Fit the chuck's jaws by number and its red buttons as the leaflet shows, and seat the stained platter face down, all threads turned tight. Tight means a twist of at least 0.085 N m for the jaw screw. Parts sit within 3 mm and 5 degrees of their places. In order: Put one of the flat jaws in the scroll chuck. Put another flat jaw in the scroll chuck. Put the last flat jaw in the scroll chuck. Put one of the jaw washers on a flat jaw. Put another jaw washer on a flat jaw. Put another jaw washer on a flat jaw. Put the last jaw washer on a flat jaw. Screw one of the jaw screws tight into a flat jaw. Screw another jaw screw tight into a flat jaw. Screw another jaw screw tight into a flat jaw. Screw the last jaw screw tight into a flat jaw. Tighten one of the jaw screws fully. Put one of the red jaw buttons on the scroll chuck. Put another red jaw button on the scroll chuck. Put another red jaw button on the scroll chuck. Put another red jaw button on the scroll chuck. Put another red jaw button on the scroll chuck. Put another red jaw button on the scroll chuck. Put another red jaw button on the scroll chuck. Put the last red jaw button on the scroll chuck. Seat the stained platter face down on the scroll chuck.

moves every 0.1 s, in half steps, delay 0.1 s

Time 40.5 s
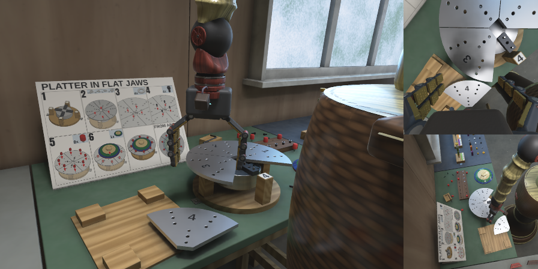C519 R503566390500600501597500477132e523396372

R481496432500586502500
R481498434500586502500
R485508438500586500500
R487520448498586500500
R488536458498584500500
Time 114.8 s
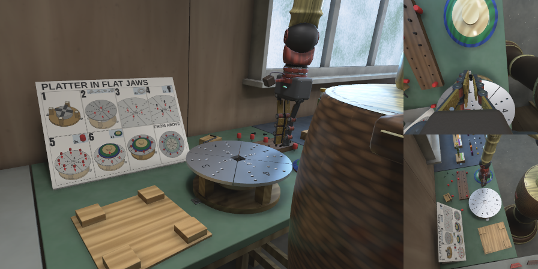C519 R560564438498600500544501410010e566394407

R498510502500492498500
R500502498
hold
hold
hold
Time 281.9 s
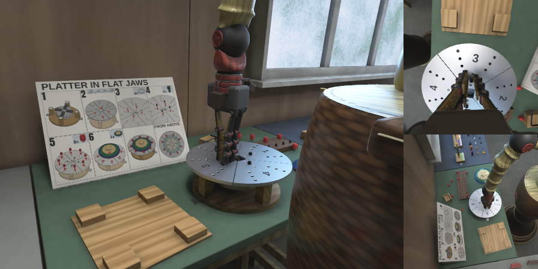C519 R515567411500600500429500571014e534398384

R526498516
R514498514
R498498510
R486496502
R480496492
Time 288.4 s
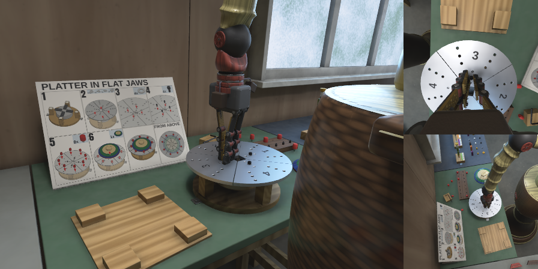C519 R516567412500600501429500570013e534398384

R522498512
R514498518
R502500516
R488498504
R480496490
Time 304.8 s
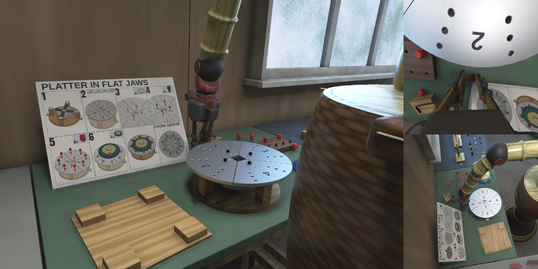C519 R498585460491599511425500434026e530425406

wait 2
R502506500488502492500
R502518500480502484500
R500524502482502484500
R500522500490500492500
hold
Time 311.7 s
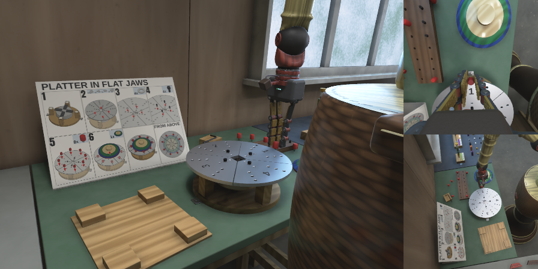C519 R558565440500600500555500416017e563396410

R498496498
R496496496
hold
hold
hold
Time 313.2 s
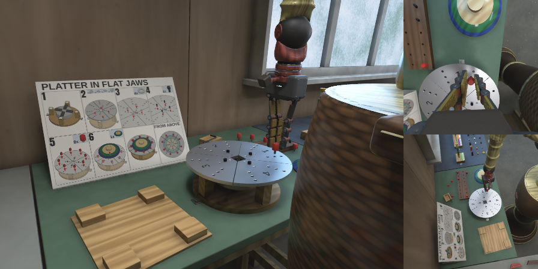C519 R553562425500600500559500419017e559390404

hold
hold
hold
hold
hold
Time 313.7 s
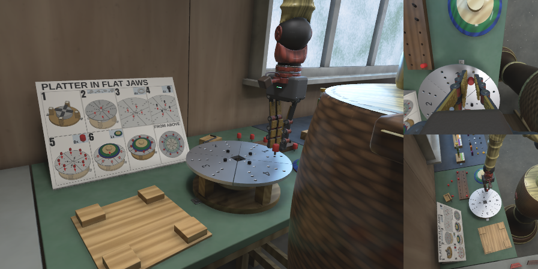C519 R553562425500600500559500419017e559390404

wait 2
R500504496
R500512496
R500520496
R500522498
hold
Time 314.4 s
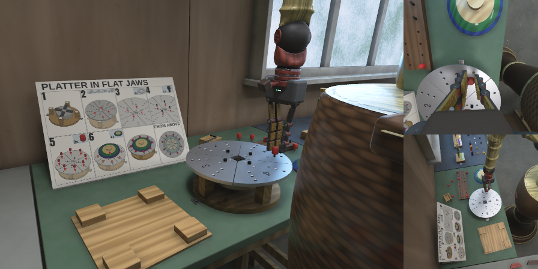C519 R553565425500600500559500419017e558393406

R502504498
hold
hold
R502500498502500500511
hold
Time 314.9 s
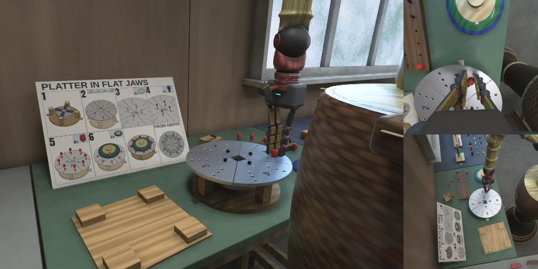C519 R553566425500600500559500419017e558394407

hold
hold
hold
hold
hold
hold
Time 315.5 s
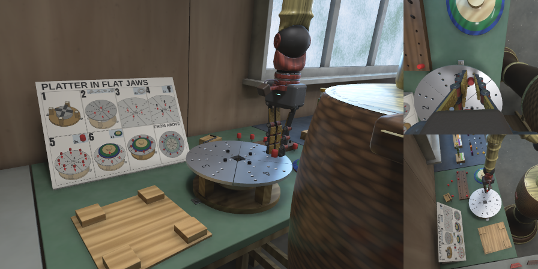C519 R553567425500600501559501419019e558394407

hold
hold
hold
hold
R498476500500494500500
R494460510500486500497
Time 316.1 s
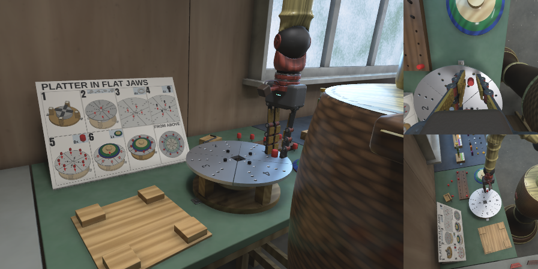C519 R553567425500600501559501419029e558394407

R482460540500466500500
R467480570498448500500
R453492602500434500500
R447498611500430500500
R447498613500428500500
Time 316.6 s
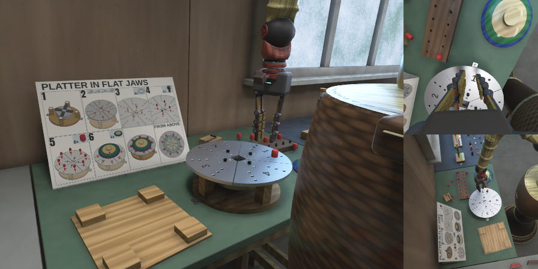C519 R546561441500600500585500448025e556392406

R447496611500428502500
R447494611502428502500
R449496611502428502500
R449498611502426502500
R447498611502426502500
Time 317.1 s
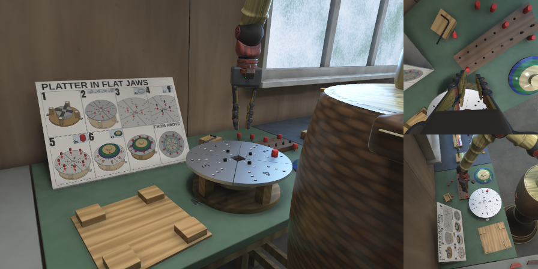C519 R533561469500600499600500508026e550402413

R449504607502428502500
R451514601502428500500
R461540580502430500500
R471562560502434502500
R484576536502444502500
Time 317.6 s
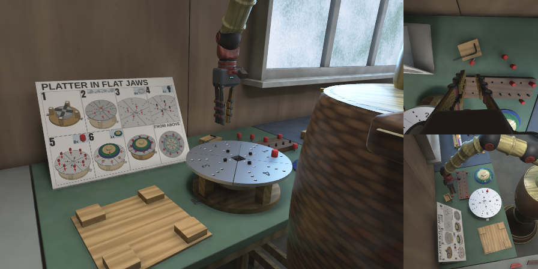C519 R521566494500600498576501564026e545420422

R492568524504454502500
R496552510504472502500
R500536502502488502500
R502518498
R502506498502500500500
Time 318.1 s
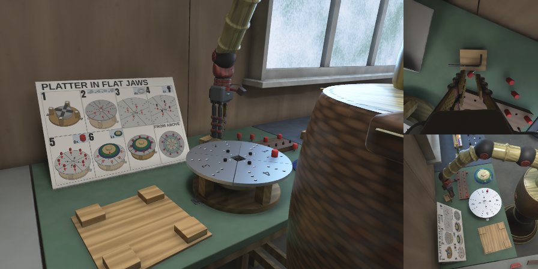C519 R519581499500600499556501583026e543437427

hold
hold
hold
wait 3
R494502484
R486510472
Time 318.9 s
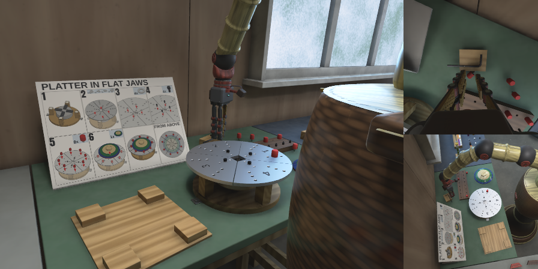C519 R519581499500600500556501583026e543438427

R482516468
R486514476
R494512486
R500512494
R508506498
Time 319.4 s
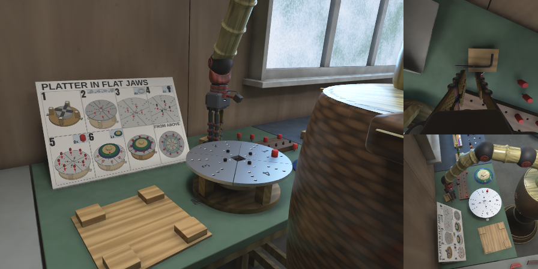C519 R515585494500600500556500583026e540438426

R516500500
R520500500
R520500500
R520500498
R520500498
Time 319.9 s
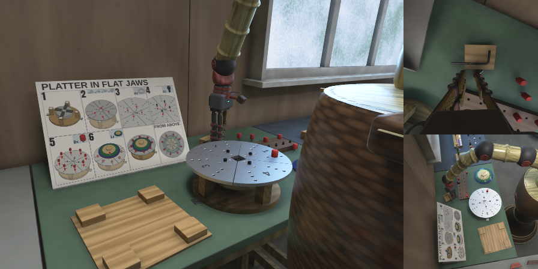C519 R519586494500600500556500583025e542438427

R520500498
R518498498
R514494498
R508490498
R502490498
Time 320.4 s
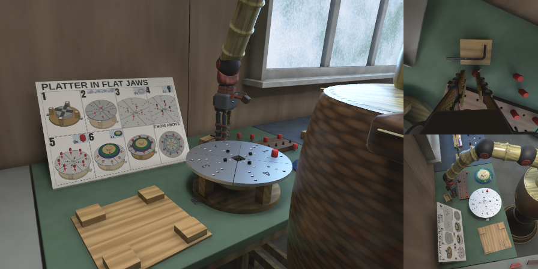C519 R523586495500600500556500583026e544438427

hold
hold
hold
R498494498502496500495
R494492498502492498500
R486492496500484498500
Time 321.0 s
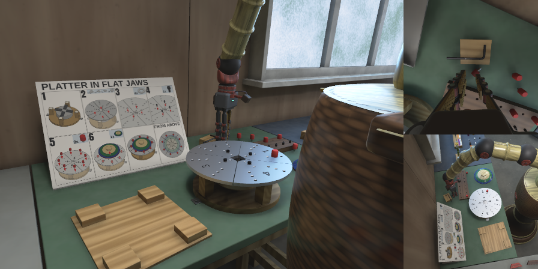C519 R522585495500600500555500583026e544437427

R480496498500478500500
R486504498500482500500
R496510498
R506508498
R512502500
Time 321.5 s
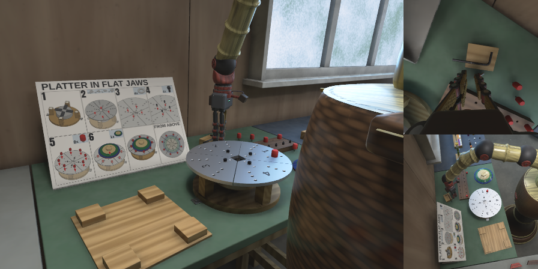C519 R519586494501600500544500590021e542438427

R518500500
R522500500
R522500500
R522500500
R520500500
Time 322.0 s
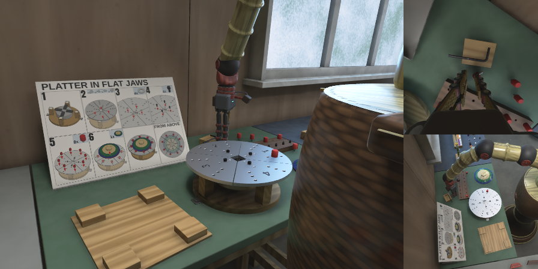C519 R523586495501600500544499590020e544438427

R518500500
R512496500
R508492498500500500500
R502490498
hold
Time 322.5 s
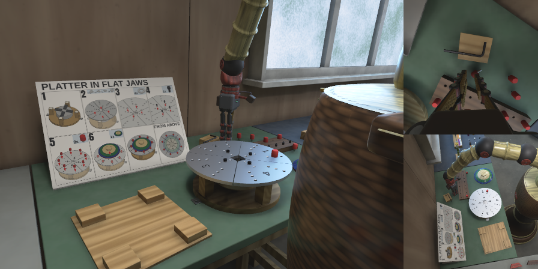C519 R526586496501600500544500590021e546437428

hold
hold
R502496498
hold
hold
R502496498
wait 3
R502484498500508500506
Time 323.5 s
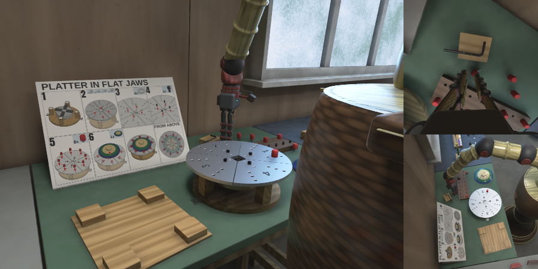C519 R527585496501600500544500590021e546437428

R502474498500520500500
R502476500500546500500
R500488500500570500500
R500496502500584502500
R500496504500584502500
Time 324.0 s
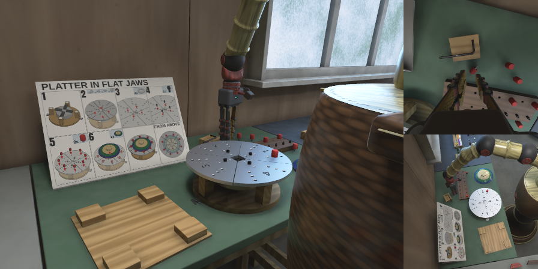C519 R527582496500600500573500568027e546435427

R502498502500580500500
R502502500500570500500
R502510498500546500500
R502516498500522500500
R500512496
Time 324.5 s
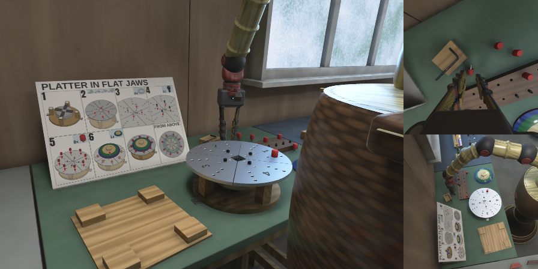C519 R527584497500600500598500519027e547436428

R500502498
hold
hold
hold
hold
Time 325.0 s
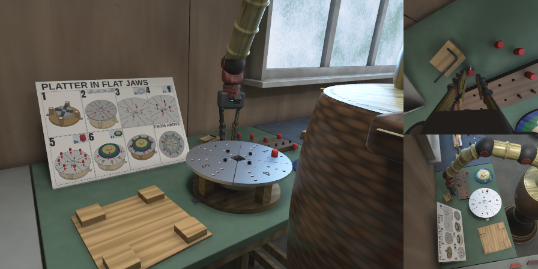C519 R527585497500600500598500518027e547437428

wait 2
R500508498500504500500
R498520498500508500500
R498524496
R500518498500504500500
R500508498
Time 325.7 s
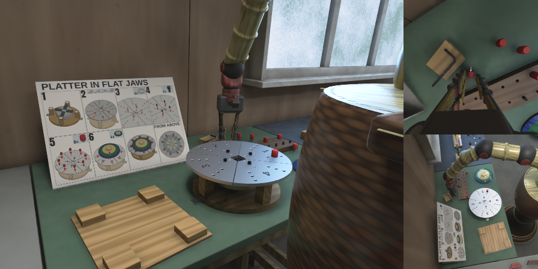C519 R526589497500600500599500515027e546441429

hold
hold
R502496498500500500489
hold
hold
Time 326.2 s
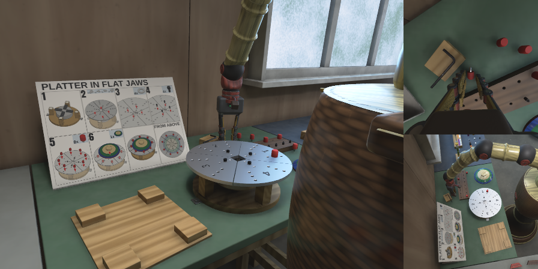C519 R526590497500600499599500514027e546442429

hold
hold
hold
hold
hold
R500476496502498500500
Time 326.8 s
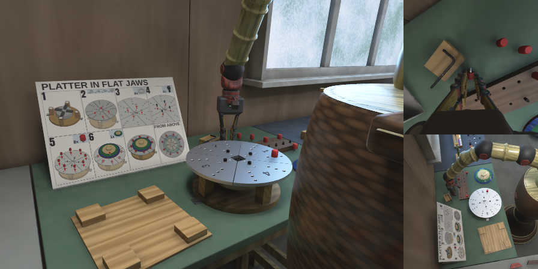C519 R527590497500600499599500514017e546442429

R502452494502492498500
R508420486502474492500
R516404472500456484500
R520392464502440480500
R526396454500434476500
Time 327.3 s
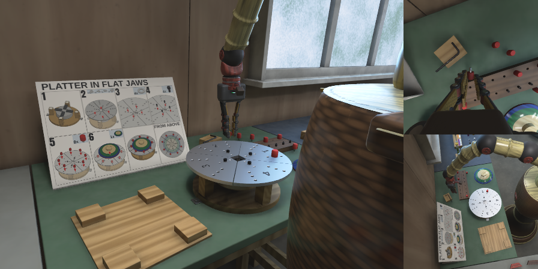C519 R529575494506600502594493534017e546430425

R537420436496430474500
R549450419494430472500
R559478405492432472500
R563490397490432470500
R567496391486432468500
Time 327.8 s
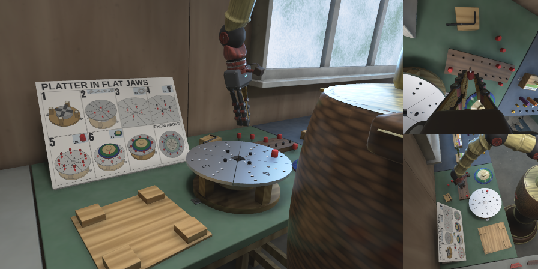C519 R539561476525597509556479580017e544408414

R565496389484434468500
R567498389482436468500
R565498391480436468500
R565498395478440466500
R561498403480444468500
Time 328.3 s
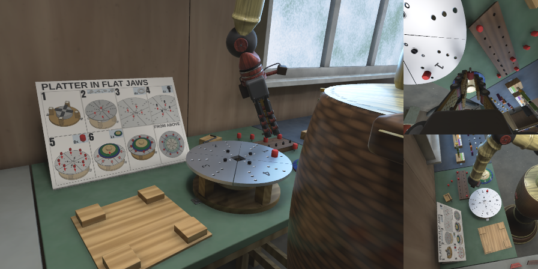C519 R555560449543589515498484599017e541401405

R549508421482452472500
R537516440484462478500
R520524468490478486500
R510526486494490494500
R504518498498498498500
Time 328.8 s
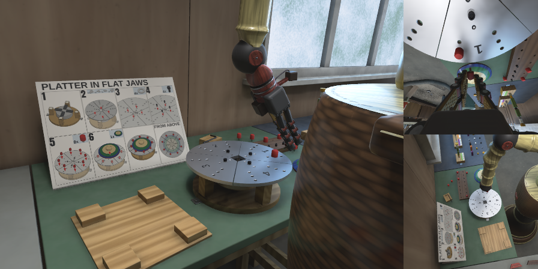C519 R564564434553582520465500594017e536404403

hold
R502496498
hold
hold
hold
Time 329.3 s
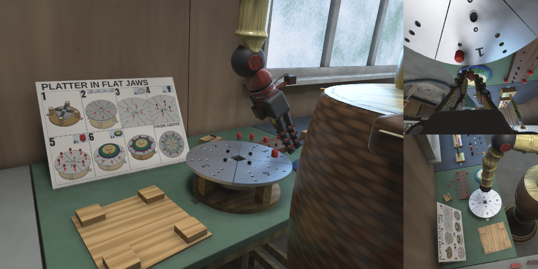C519 R564566434554582520464500593017e535406404

hold
hold
hold
hold
hold
Re508512480
Re512514470
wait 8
Re520518458
Re520518458
Re520518458
R502500498
R498504496500498500500
R494504496502498500500
R492502496
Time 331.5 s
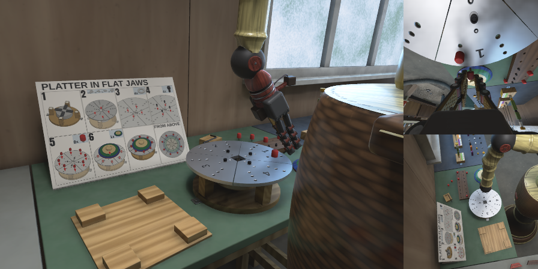C519 R563567433554582520464501593017e535406404

R494498496500500504500
R498496496494500516500
R502492498488500528500
R502492498486500534500
R502492498486500534500
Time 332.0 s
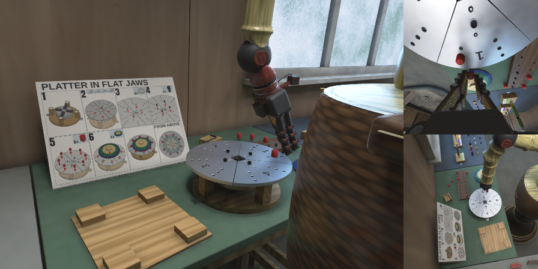C519 R562567433543589517464500593018e539403403

R498492496488500534500
R496492496488500534500
R496494496488500534500
R496496496486500534500
R498498496486500534497
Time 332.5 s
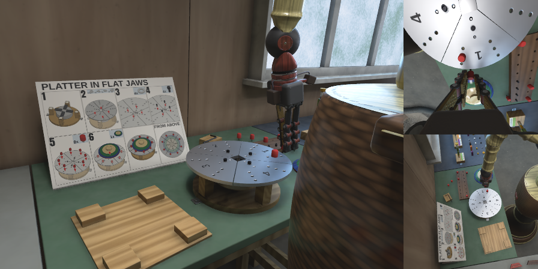C519 R562565433516598506463500593018e554395406

R498500496490500530500
R496500496494500520500
R494498494
hold
hold
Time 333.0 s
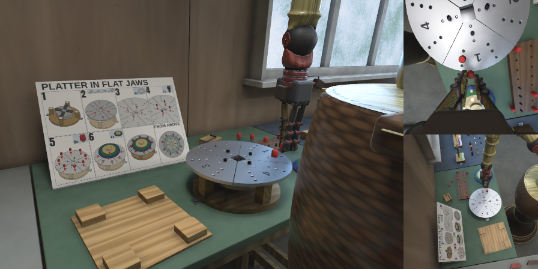C519 R561565433501600500464500593017e564394410

R496498496500500502500
Re498506490
hold
hold
hold
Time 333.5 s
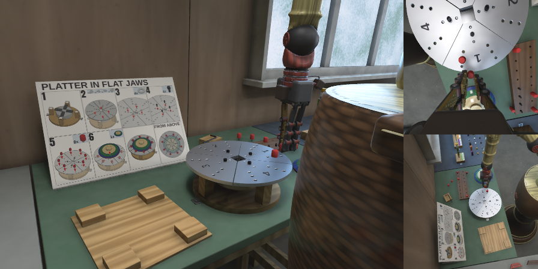C519 R561565433500600501464499593017e564394410

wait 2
R500482496
R500470500
R484462508500496500500
R464470516498494500500
R438482525498492500500
R424492533498490500500
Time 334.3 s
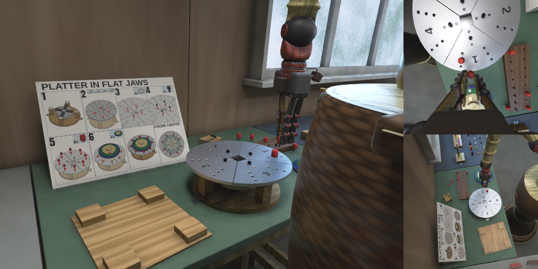C519 R558560434500600500462500592017e563390406

R426500531500490500500
R442502525500492500500
R470510512
R490514504
hold
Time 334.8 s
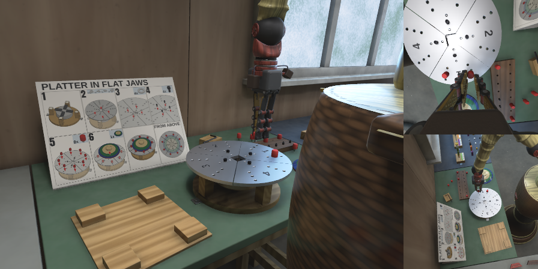C519 R542560442501600499456501590017e553393407

R504502500
hold
hold
hold
hold
hold
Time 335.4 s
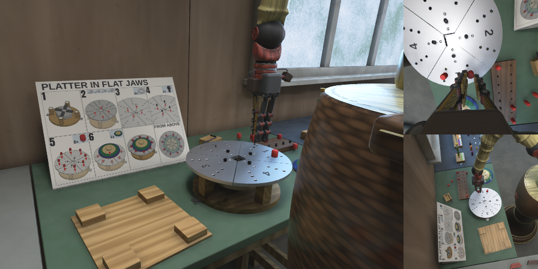C519 R543562442500600499456501590017e553394408

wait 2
R500504498
R498512500
R498520498
R500522500
R502514498
